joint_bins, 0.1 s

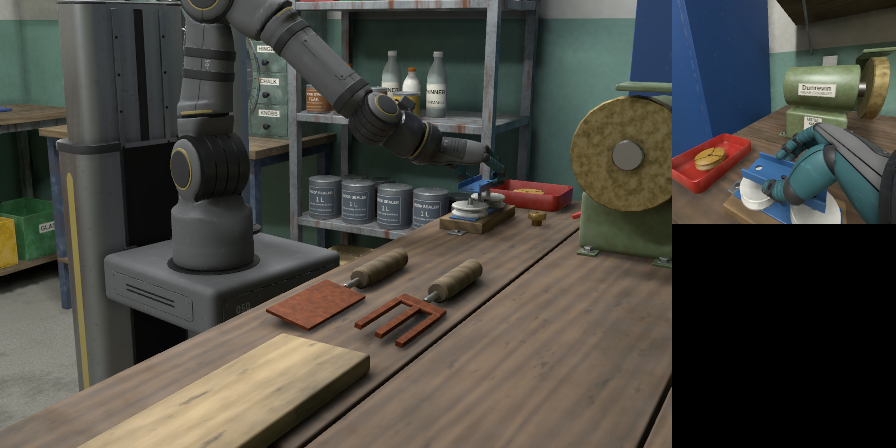R joints 9 -7 37 137 117 29 -74, 375 299 73, -8 74 -67, 96 23 14, 31, tips 13 18 104, 17 60 105, 4 63 105. Torso joints 393. Base. Camera 1025 -797 312, -64 73 -25, 75 66 0

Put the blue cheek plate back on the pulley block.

128 129 128 128 130 128 126 51 128 128 128 128 128 128 128 128 128 128 128 128 128
